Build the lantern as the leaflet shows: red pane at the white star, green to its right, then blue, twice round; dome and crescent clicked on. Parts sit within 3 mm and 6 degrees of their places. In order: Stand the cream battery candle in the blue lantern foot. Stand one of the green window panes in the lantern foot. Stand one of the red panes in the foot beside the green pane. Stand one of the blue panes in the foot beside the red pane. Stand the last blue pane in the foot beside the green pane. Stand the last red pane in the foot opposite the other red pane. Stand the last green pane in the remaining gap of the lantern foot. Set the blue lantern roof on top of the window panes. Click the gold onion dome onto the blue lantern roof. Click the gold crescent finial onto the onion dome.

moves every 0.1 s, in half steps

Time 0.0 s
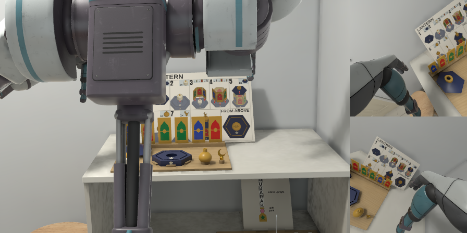C512 R558551641500600501510499599119t521486652i530630654m506630655e616433540 L420570667500600499490499400119t521513652i530370654m506370654e342564568

hold
R501488512e508510500 L509504492t500497501i500503501m500504500
R501468533e518524500 L520510479t500493501i500507501m500507500
R503456544e525532503 L535516464500498500500t500490501i500510501m500510500
R504454548e510518508 L547522451t500489500i500510500m500511500
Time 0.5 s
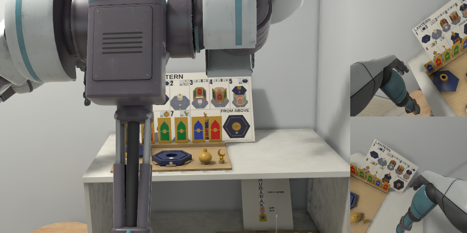C512 R558546646500600501510499599119t521486652i530630654m506630654e619437540 L424573662500600499491499400105t522505653i530380655m506379654e343566568

R502500500 L502500500500500500500t500490500i500510500m500511500
Lt500490500i500510500m500511500
Lt499489500i500510500m500511500
L502502500t500489500i500510500m500511500
Lt500489500i500511500m500511500
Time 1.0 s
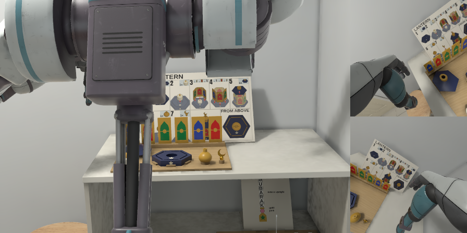C512 R558546646500600501510499599119t521486652i530630654m506630654e619437540 L423572663500600499491499400072t521488653i530396655m506396654e343566567

Lt500490500i500511500m500511500
Lt500490500i500511500m500511500
Lt500492500i500505500m500505500
Lt500498500i500504500m500504500
Lt500498500
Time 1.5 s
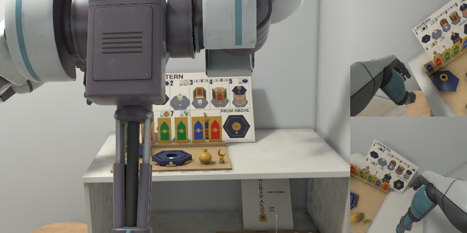C512 R558546646500600501510499599119t521486652i530630654m506630654e619437540 L423572663500600499491499400049t521477653i530408655m506408654e343566567

Lt500498500i500504500 B500503500
Lt500501500i500501500 B500510500
Lt500499500 B500518500
R494500501 Lt500499500 B500520500
R490498502 B500516500
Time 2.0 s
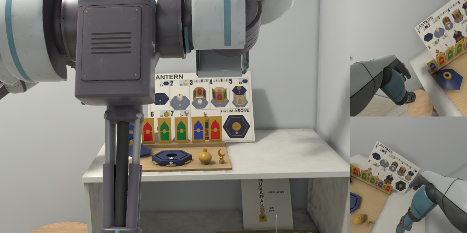C512 R552546647500600501510499599119t521486652i530630654m506630654e614437541 L417572664500600499491499400047t521476653i530409655m506409654e337566568

B499509498
B496506489
B490509474
B484517457
B479525443
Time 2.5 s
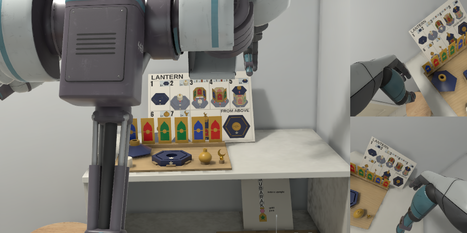C512 R560547636499600500519500598119t521486652i530630654m506630654e611437529 L427572664500600499482499402046t521476653i530409655m506409654e337566574

B476530433
B474533427
B474533426
B476531430
B479527439
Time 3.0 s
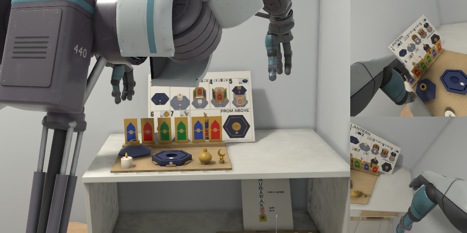C512 R574546602500600501540499592119t521486652i530630654m506630654e599437483 L451572660500600499460499408046t521476653i530409655m506409654e345566594

B483521452
B488514467
B494507484
hold
hold
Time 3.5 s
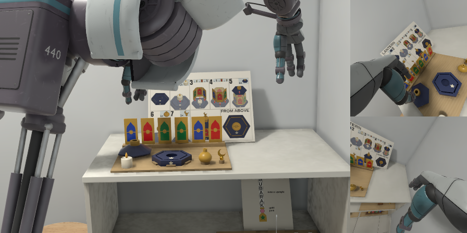C512 R578546587500600501549499587119t521486652i530630654m506630654e591437465 L461572657500600499451499413046t521476653i530409655m506409654e349566602

hold
hold
hold
hold
hold
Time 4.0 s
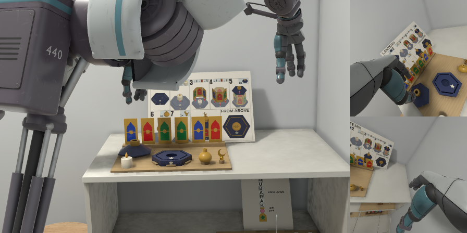C512 R578546587500600501549499587119t521486652i530630654m506630654e591437465 L461572657500600499451500413046t521476653i530409655m506409654e349566602

hold
hold
hold
L494508482500492500500
L490520463500484500500
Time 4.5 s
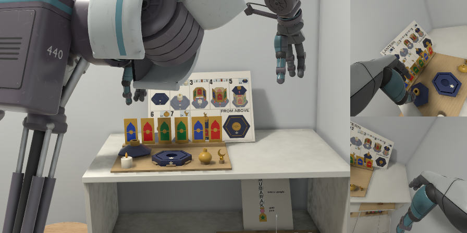C512 R578546587500600501549499587119t521486652i530630654m506630654e591436465 L461573654500600499454499411046t521476653i530409655m506409654e349567601

L489532444500476500500
L486536433500470500500
L485546425500464500500
L482556421500460500500
L484570427501460502500
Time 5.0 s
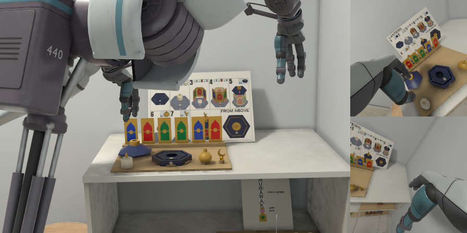C512 R578546587500600501549499587119t521486652i530630654m506630654e591437465 L457585637501600500482500402046t521476653i530409655m506409654e347575594

L488578439501462502500
L493582460500476503500e500538466
L495578476498490501500e488522469
L497566490498498501500e484512475
L499552496e489510481
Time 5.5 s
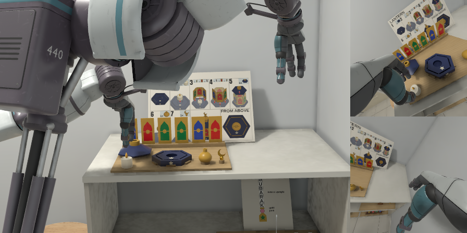C512 R578546587500600501549499587119t521486652i530630654m506630654e591437465 L456602629500600500497500400046t521476653i530409655m506409654e346583585

L500528500
hold
hold
hold
L500510507
L500522510
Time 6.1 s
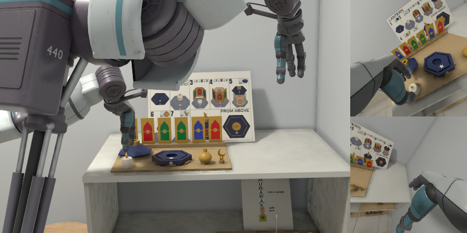C512 R578546587500600501549499587119t521486652i530630654m506630654e591437465 L456606629500600500497500400046t521476653i530409655m506409654e345584584

L499534508
L501536504
L501538502
L500534500t500498500i500503500m500502500
L499528498t500495500i500506500m500505500
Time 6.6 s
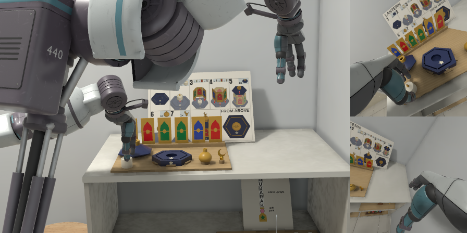C512 R578546587500600501549499587119t521486652i530630654m506630654e591437465 L456615631500600500497500400045t521475653i530410655m506409654e344586581

L500520500t500495500i500506500m500505500
L500514500t500495500i500506500m500505500
Lt500496500i500506500m500505500
Lt500496500i500506500m500505500
Lt500495500i500507500m500505500
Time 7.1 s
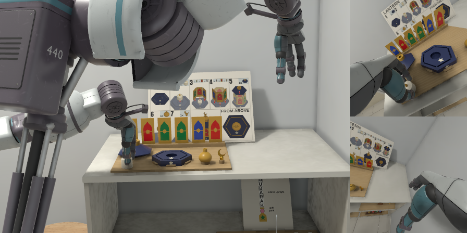C512 R578546587500600501549499587119t521486652i530630654m506630654e591437465 L455618631500600500497500400031t522469654i530419655m506417655e343587580

Lt500499500i500502500m500501500
Lt500492498i500505498m500502499
Lt501485496i500508497m500504498
Lt501481495i500511496m500506498
Lm500506498
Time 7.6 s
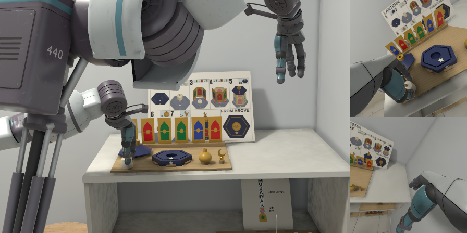C512 R578546587500600501549499587119t521486652i530630654m506630654e591437465 L455618631500600500497500400027t522467653i530422655m506418655e343587580

Lt501482496i499512497m500507498
L500496500t501486497i499509498
L500480500t501488497i500508498m501506498
L504460502e509490519
L522448506e531494529
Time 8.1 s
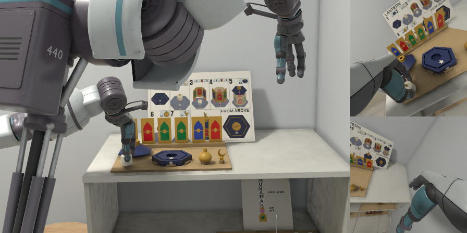C512 R578546587500600501549499587119t521486652i530630654m506630654e591437465 L456614631500600500497500400027t522468653i530422655m506418655e344586581

L543450515
L575468525t501486497
L596488534
L607498536
L606498537t501484496i499509497m500506498e611512533
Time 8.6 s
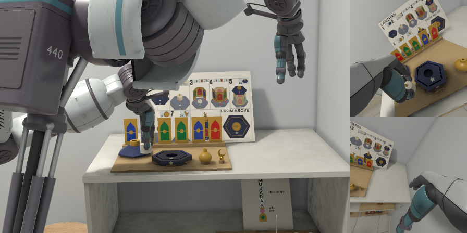C512 R578546587500600501549499587119t521486652i530630654m506630654e591436465 L474607637500600499497499400027t522468653i531422655m506418655e366590590

L597498531t502482496i499510497m500507498e597504528
L582502527i499511497e580502521
L556514519
L533524511
L514520505
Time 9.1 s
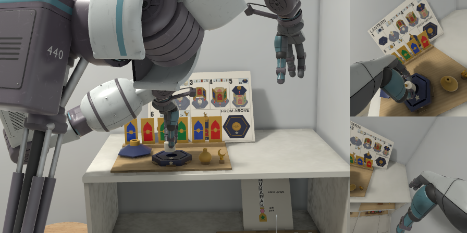C512 R578546587500600501549499587119t521486652i530630654m506630654e591437465 L492610644499600499497499400027t522467653i530422655m506418655e384591595

Lt501487497i499508498m500505498
hold
hold
L500482500
L500466500499500498500
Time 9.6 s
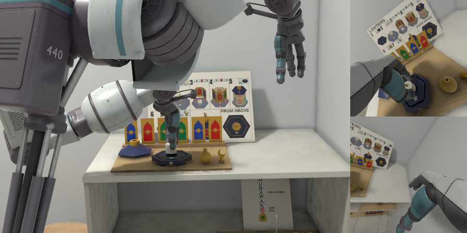C512 R578546587500600501549499587119t521486652i530630654m506630654e591437465 L493611644500600500497500400027t522467653i530422655m505418655e384591595

L503472498i500509497m501506498
L504496495497500500500
L502508493
Li500508498
L502500499
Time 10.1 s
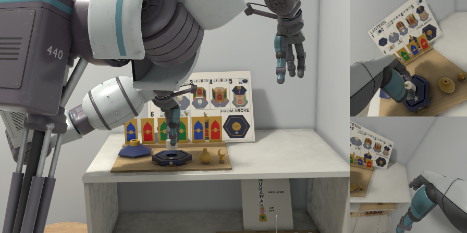C512 R578546587500600501549499587119t521486652i530630654m506630654e591437465 L494607643501600498497498400027t522467653i530422655m506418655e386591595

hold
hold
hold
L500502500498500501500
L501506502497500502500
L503510500
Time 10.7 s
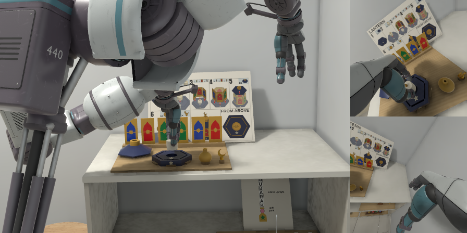C512 R578546587500600501549499587119t521486652i530630654m506630654e591437465 L494608643500600497497497400027t522467653i530422655m506418655e386591595

L503512500498500501500
L500512500
L500512500
L500512500
L500512500
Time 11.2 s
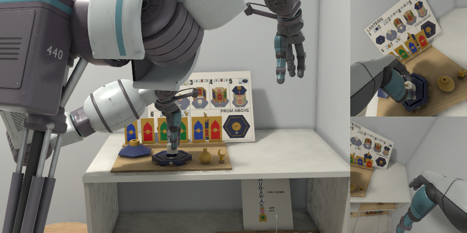C512 R578546587500600501549499587119t521486652i530630654m506630654e591437465 L494611643499600497497497400027t522467653i530422655m506418655e386592594

L500510500
L500512500
L500510500
hold
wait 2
Lt500494499i499504499m500503499
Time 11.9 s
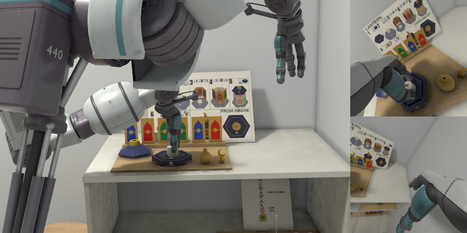C512 R578546587500600501549499587119t521486652i530630654m506630654e591437465 L494613643499600497497497400027t522467653i530422655m506418655e386593593

Lt501500500i500501500m500501500
Lt500501500i500499500m500499500
hold
Lt500500499i500499500m500498500
Lt500501500i500499500
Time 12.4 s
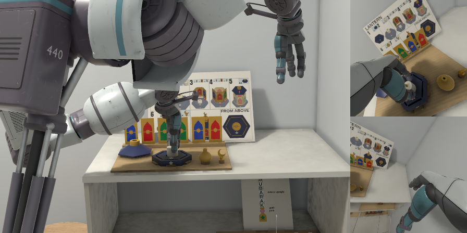C512 R578546587500600501549499587119t521486652i530630654m506630654e591437465 L494613643499600497497497400031t522470653i530420655m506416655e386593593

Lt500505500i500494500m500495500
Lt499506500i500490499m500494499
Lt499504500m500496500
Lt499500500
Lt500499500
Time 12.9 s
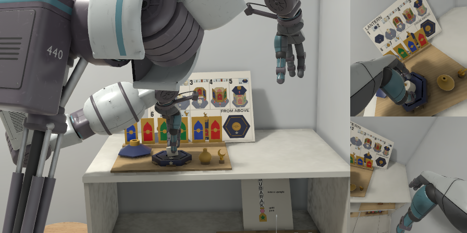C512 R578546587500600501549499587119t521486652i530630654m506630654e591437465 L494613643499600497497497400044t521475653i530411654m506410655e386593593

hold
Lt500499500i499500500
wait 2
L494504505493500490500t500502500i500499500m500498499e480500497
L488508511483500480500
L481510514480500475500
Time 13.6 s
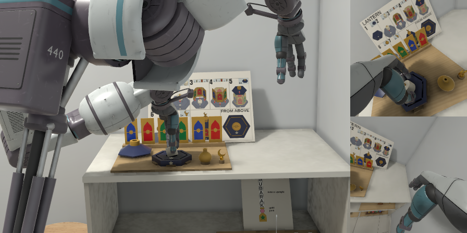C512 R578546587500600501549499587119t521486652i530630654m506630654e591437465 L493614644508599490496490401045t521475653i530409654m506409654e383593592

L482508513481500477500
L490506507488498487500
hold
hold
Lt500498500i500501500m500501500
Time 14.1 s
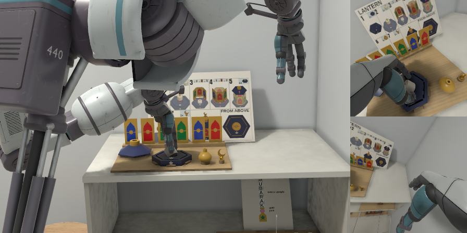C512 R578546587500600501549499587119t521486652i530630654m506630654e591437465 L492615645516597483496483401046t521475653i530409654m506409654e378595590

Lt500494500i500504500m500504500
hold
Lt500495500i500504500m500504500
Lt500496500i500504500m500498500
Lt500496500i500504500
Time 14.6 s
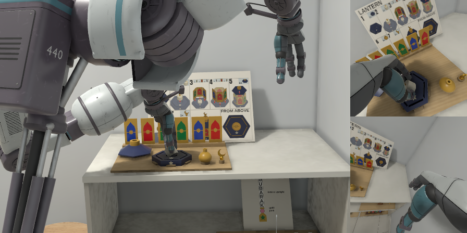C512 R578546587500600501549499587119t521486652i530630654m506630654e591437465 L491615645516597483496483401035t521468653i530414654m506412654e378595590

Lt500496500i500504500
Lt500496500i500504500
Lt500496500i500504500
Lt500498499i500501500
Lt500494498i500503499m500502500
Lt501491497i500505498m500503499
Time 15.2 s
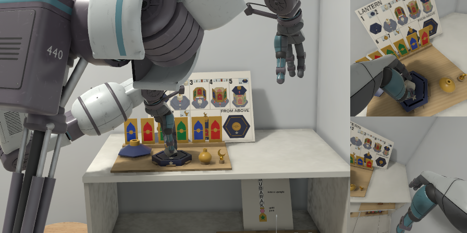C512 R578546587500600501549499587119t521486652i530630654m506630654e591437465 L492615645516597483496483401030t521464653i530418655m506409654e378595590

hold
Lt501491498i500506498m500503499
hold
Li500505499m501504499
hold
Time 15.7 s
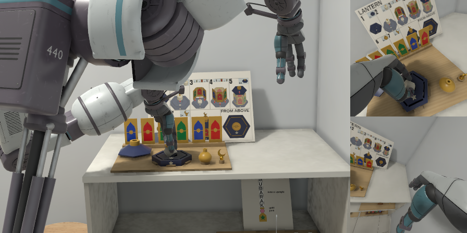C512 R578546587500600501549499587119t521486652i530630654m506630654e591437465 L492615645516597483496483401027t522462652i530420653m505410654e379595590

hold
Li500505499
hold
hold
L502496496510500507500
L505490494520500517500
